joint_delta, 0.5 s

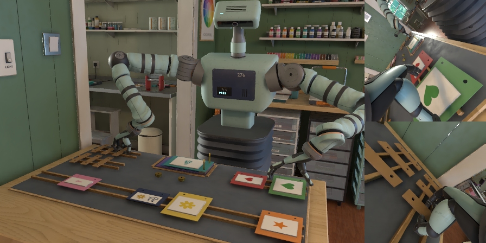R joints 89 78 -120 123 -155 99 -46, 369 -407 791, 0 -4 -100, 2 -100 4, 10, tips 15 22 90, 14 54 92, 5 37 56. L joints 28 73 -31 106 125 -71 -51, 420 287 816, 9 -3 -100, -1 100 -3, 81, tips 13 25 94, 18 -104 95, 3 -105 96. Torso joints 214. Base. Camera 1476 342 1267, -89 -38 -24, -39 92 2

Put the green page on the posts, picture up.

R569507510553529570471490t500502499i501496498m500501498 L500500500499500500500500t500500500m500500500 B500500500
